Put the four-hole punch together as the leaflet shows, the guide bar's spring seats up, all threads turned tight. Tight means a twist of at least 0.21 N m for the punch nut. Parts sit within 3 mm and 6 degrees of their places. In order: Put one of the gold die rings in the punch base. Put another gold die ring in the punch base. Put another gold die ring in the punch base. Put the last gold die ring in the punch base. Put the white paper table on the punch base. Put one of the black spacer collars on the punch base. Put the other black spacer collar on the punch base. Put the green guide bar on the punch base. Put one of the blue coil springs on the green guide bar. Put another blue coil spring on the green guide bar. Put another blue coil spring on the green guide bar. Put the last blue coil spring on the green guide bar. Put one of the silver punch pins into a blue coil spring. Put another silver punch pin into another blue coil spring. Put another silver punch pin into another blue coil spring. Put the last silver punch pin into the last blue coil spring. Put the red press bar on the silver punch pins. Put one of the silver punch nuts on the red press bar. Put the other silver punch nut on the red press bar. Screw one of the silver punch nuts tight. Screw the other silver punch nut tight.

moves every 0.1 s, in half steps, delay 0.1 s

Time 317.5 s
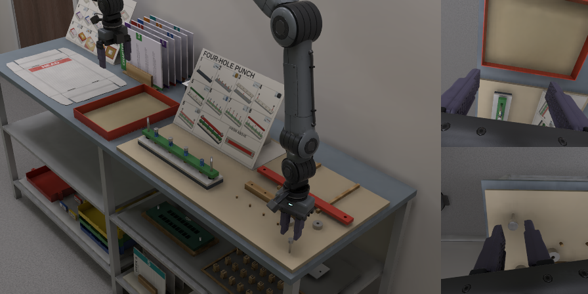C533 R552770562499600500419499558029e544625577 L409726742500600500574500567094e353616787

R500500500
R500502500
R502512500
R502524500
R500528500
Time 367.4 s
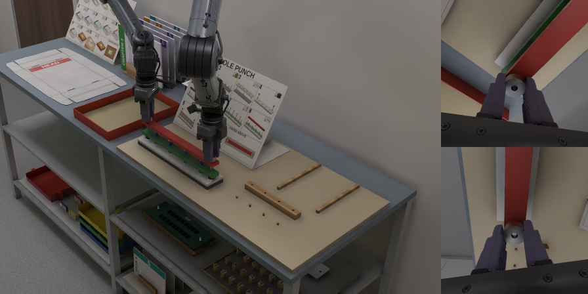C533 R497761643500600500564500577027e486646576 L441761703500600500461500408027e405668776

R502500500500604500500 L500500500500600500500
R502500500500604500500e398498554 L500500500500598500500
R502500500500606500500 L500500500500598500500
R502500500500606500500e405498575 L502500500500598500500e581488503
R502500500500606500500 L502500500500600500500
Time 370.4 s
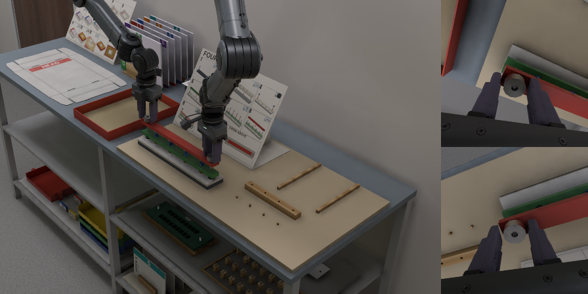C533 R497761643501600500435500576039e514647577 L441761703500600500589500454039e383668762

R499500502500398502500 L500500502500398500500
R500500500500398500500 L500500500500398500500e466498438
R500500498500398500500 L500500498500398500500
R500500500500398500500 L500500500500398502500
R500500502500398500500 L502500501502400501500
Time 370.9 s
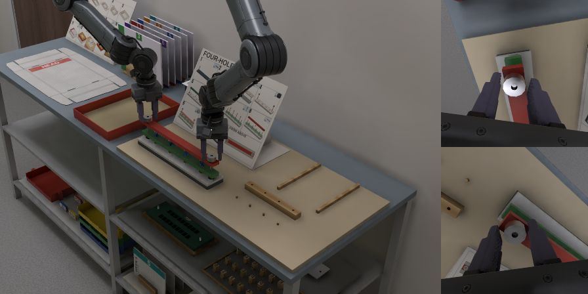C533 R497761643500600500401500489039e528647582 L441761703500600499588500548039e373667746

R500500500500396500500 L500500500502400500500
R500500498500398500500 L500500498500400500500
R498500500500398500500 L500500500500398500500
R500500502500396500500 L500500502500398500500
R500500500500404500500 L500500500500406500500
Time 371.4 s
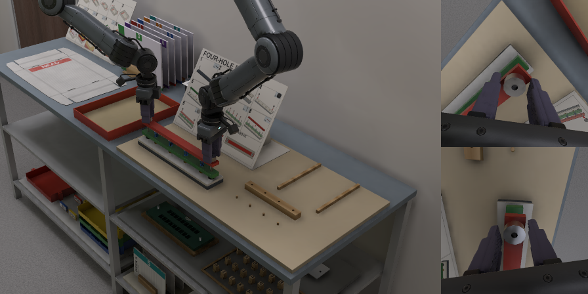C533 R497761643500600500454500411039e537647587 L441761703500600499510501600039e367664725

R500500500500442500500 L500500500502442500500
R500500500500480500500 L500500500502480500500
hold
R500500500500502500461 L500500500500502500461
hold
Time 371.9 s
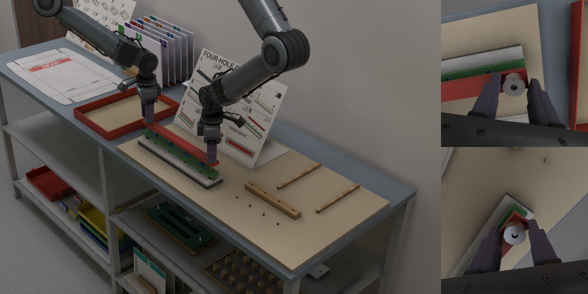C533 R497761643500600500499500400039e541647590 L441761704500600500464500593039e367662714

hold
R498500500500500500500
hold
hold
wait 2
R500500500500516500500 L500502500500516500500
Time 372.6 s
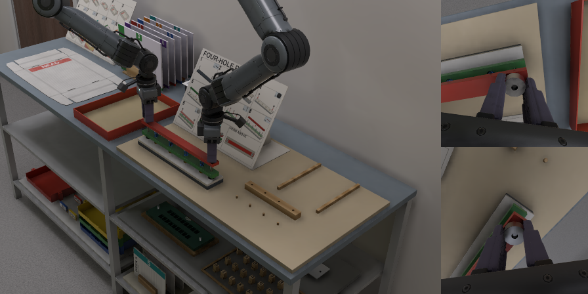C533 R497761643500600500498500400027e541647590 L441761703500600500465500594027e367662714

R500502500500536500500 L500502500500536500500
R500502500500566500500 L500502500500566500500
R500502502500592500500 L500502500500594500500
R500502502500604500500 L500502500500608500500
R500502502500608500500 L500502500500612500500
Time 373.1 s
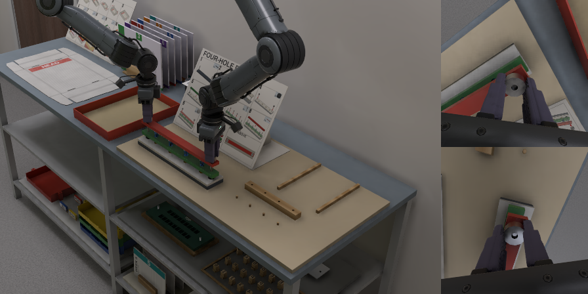C533 R497761643500600500453500412027e537647587 L441761703500600500511500599027e368665726

R500502502500610500500 L500502500500612500500
R500502502500608500500e467500481 L500502500500610500500
R503502503500608500500 L500502500500610500500
R503502503500608500500 L500502500500610500500
R503502503500608500500 L500502500500610500500e535504559
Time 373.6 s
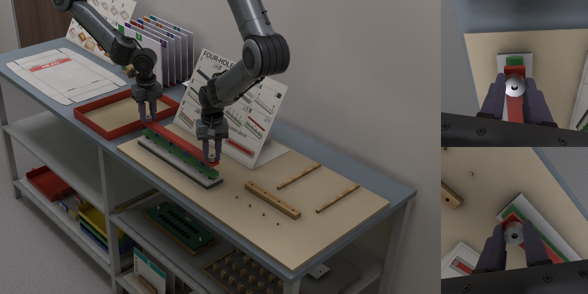C533 R497761643500600500400500494027e527647581 L441761703500600500592500540027e374668749

R503500503500608500500 L502502500500612500500
R503500503500608500500 L502502500500610500500
R505500503500608500500 L502502500500610500500
R505500503500608500500 L502502500500610500500
R505500503500610500500e421500490 L502502500500612498500e547500540
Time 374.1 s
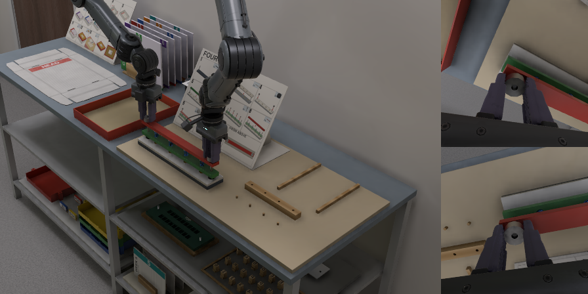C533 R496761643500600500442500582027e511647576 L440761703500600500581500442027e385669764

R505500503500608500500 L502502500500610498500
R504500501500608500500 L502500500500610498500
R504500501500608500500 L502500500500610498500
R506500501500608500500e394498522 L502500500500610498500
R506500501500606500500 L502500500500610498500
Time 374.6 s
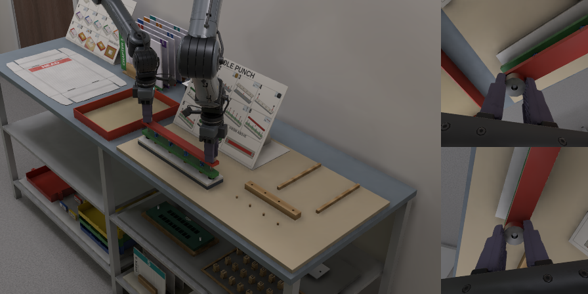C533 R496761643500600500541500591027e486647576 L440761703500600500490500400027e399669774

R506500499500606500500 L502500500500608500500e571496520
R504500499500608500500e394500555 L502500500500608500500
R504500499500608500500 L501500498500608500500
R504500499500606500500e403498577 L501500498500608500500e587488510
R504500499500606500500 L501500498500608500500
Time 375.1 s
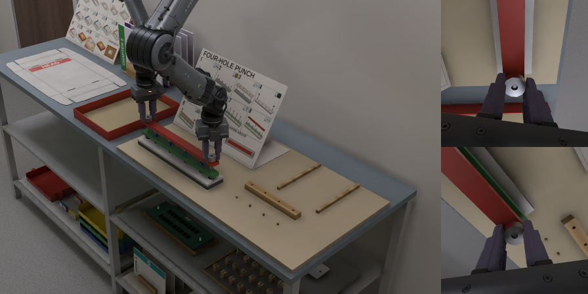C533 R497761643500600500599500513027e456646589 L440761704500600500409500459027e420667780

R503500497500606500500e422500595 L501500498500608500500e596482497
R501500498500598500512e444500582 L501500498500600500512
R501500498500562500500 L500500500500562500500
Re493500512
L500500500500502500500
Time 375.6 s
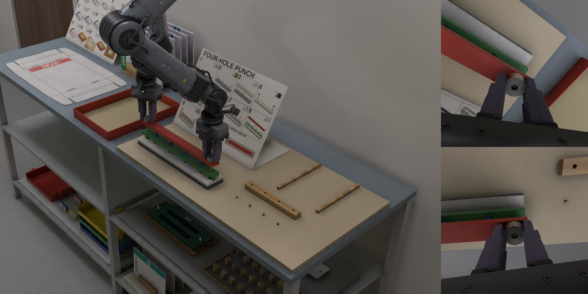C533 R497761643500600500573500432027e438645610 L441761704500600500411500545027e443663779

hold
L501500498
R500500502500492500500 L501500498500490500500
R500500502500456500500 L501500498500456500500
R500500502500418500500 L500500498500418500500e423516513
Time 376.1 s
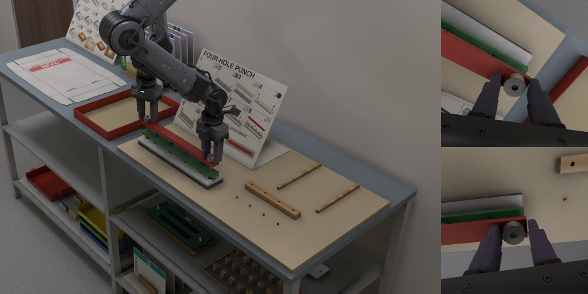C533 R497761643500600500574500433039e439646609 L441761703500600500410500544039e443663779

R500500500500400500500 L500500500500400500500
R498500499500396500500 L500500500500396500500
R500500500500396500500 L502500500500396498500e413510498
R500500500500398500500 L500500500500398498500
R500500502500398500500 L500500500500398500500
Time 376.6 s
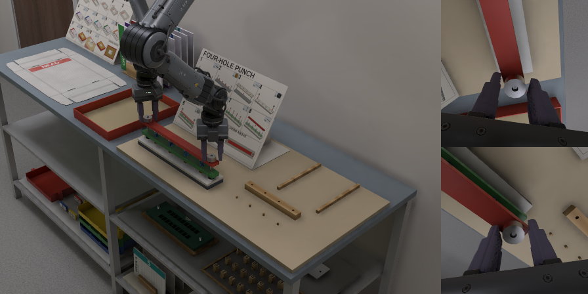C533 R497761643501600500599499516039e458646588 L441761703500600500410500457039e419667779

R500500502500398502500e604504452 L502500500500398500500
R500500500500400502500 L500500500500400498500
R500500500500398500500 L500498500500398498500
R499500502500398500500e605502483 L500498500500398500500
R500500500500398500500 L500500500500400500500
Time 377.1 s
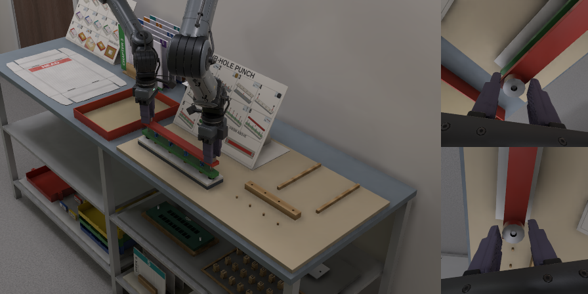C533 R497761643500600500541500591039e486647576 L441761703500600499486499401039e401668775

R501500498500400500500 L502500500502400500500e449502467
R498500500500400500500 L500500502502398500500
R498500500500398500500 L500500498500398500500
R500500502500398502500 L502500500500400498500
R502500500498398500500 L502500500500398498500
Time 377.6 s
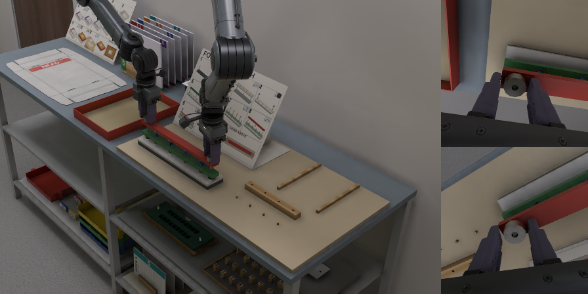C533 R497761643501600500448500585039e510647576 L440761704500600500574500433039e386669765

R500500500500398500500 L502500500500398500500
R498500500500398502500 L500500498500400500500e464498443
R500500500500398500500 L500500500500400500500
R498500500500398500500 L500500500500398500500
R500500500500398500500 L500502500502398500500
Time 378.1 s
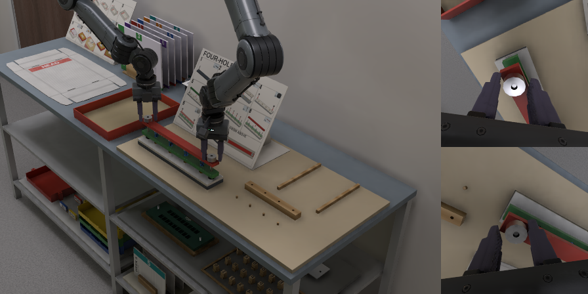C533 R497761643500600500400500504039e526647581 L441761703500600499597500524039e375668751

R500500500500398500500 L500500500500398500500
R500500500500396500500 L500500500500398500500
R499500502500396500500 L500500500500398502500
R500500500500398500500 L502500500500400500500
R500500500500398500500 L500500500500400500500
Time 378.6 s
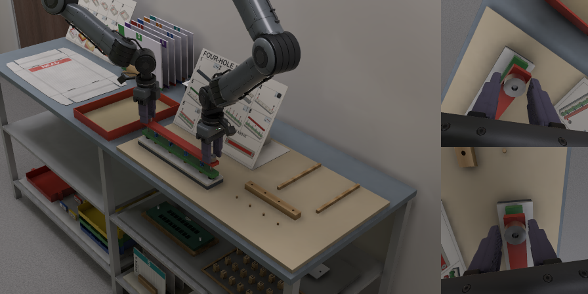C533 R497762643500600500441500419039e536647586 L441761703500600499533501594039e368666731

R500500500500404500500 L498500500500406500500
R502500500500442500500 L500500500502442500500
R500500500500480500500 L500500502502480500500
hold
R499500502500502500461 L500500500500502500461
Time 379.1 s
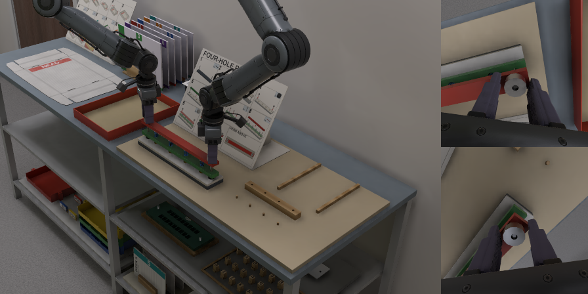C533 R497762643500600500503500400039e541647590 L441761703500600500469500595039e367662715

hold
R500500500500500500500
hold
hold
hold
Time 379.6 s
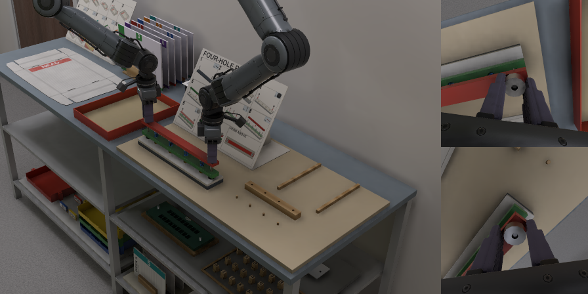C533 R497762643500600500503500400028e541647590 L441761703500600500470500595027e367662715

hold
hold
R500500500500516500500 L500502500500516500500
R500502500500536500500 L500502500500536500500
R500502500500566500500 L502502500500566500500
R500502500500594500500 L502502500500594500500
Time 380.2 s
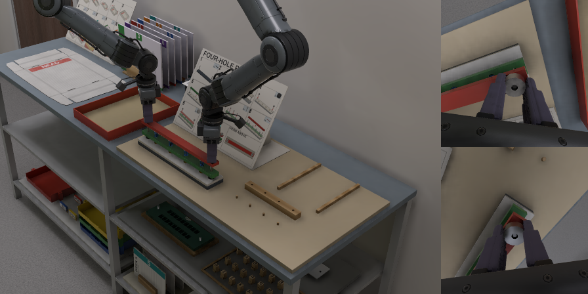C533 R497762643500600500490500401027e540647589 L441761703500600500482500598027e367663718

R500502502500606500500 L502502500500608500500
R500502502500608500500 L502502500500610500500
R500502502500608500500 L502502500500610500500
R500502502500608500500 L502502500500610500500
R501500504500608500500 L502502500500610500500e531508569
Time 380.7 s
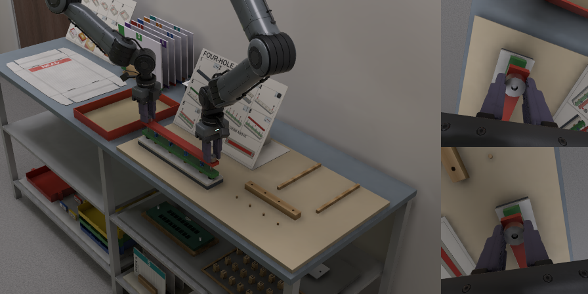C533 R497762643500600500413500451027e531647583 L441761703500600500571500571027e371667741

R503500503500608500500 L502502500502610500500
R503500503500608500500e455502482 L502502500502608500500
R503500503500610500500 L502502500500610500500
R503500503500608500500 L502502500500610500500
R505500503500608500500 L502502500500610498500
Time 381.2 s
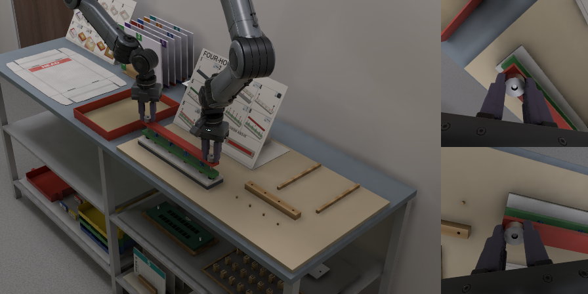C533 R496762643500600500413500549027e518647578 L440761703500600500597500476027e381669759

R505500503500608500500 L502502500500610498500e543498541
R505500503500610500500 L502502500500610500500
R505500503500610500500e413498497 L502502500500610500500
R507500502500608500500 L502502500500610498500
R506500501500608500500 L502502500500608498500
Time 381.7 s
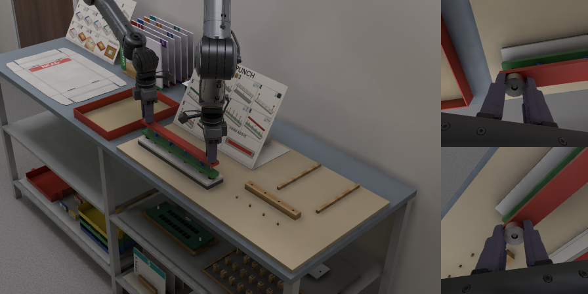C533 R496762643500600500496500600027e497647575 L440761703500600500529500404027e393669771

R506500501500608498500e392498522 L502500500500608500500
R506500501500608498500 L502500500500610500500
R506500499500608498500e391500543 L502500500500610500500e571496522
R506500499500608498500 L502500500500608500500
R506500499500608498500e401498565 L501500498500606500500
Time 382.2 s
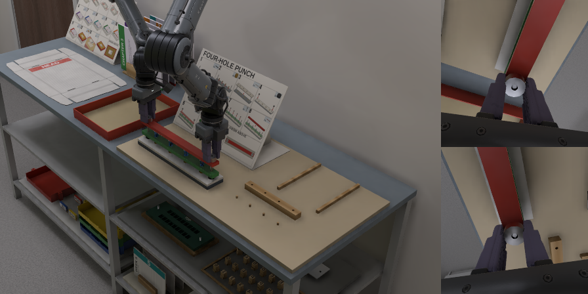C533 R496762643500600500583500556027e467646582 L440761704500600500432500426027e412668778

R504500499500608500500 L501500498500608500500e586488508
R503500497500606500500 L501500498500608500500
R503500497500606500500e422500595 L501500498500608500500
R501500498498600500512e453500567 L501500498500600500512
R501500498498562500500e482500527 L500500500500560500500
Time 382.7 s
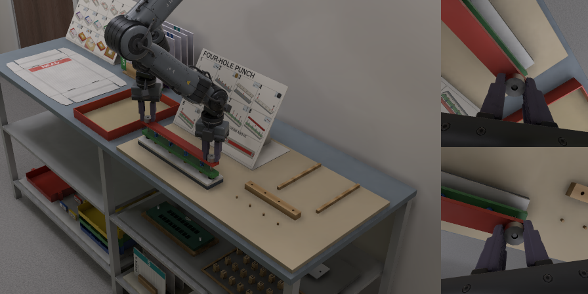C533 R497762643500600501591500458027e442646604 L441761704500600500402500521027e436665779

L500500500500520500500
R500500500500502500500
R499500502500492500500 L502500500500492500500
R500500502500456500500 L501500498500454500500
R500500500500416500500 L500500498500416500500e420518511
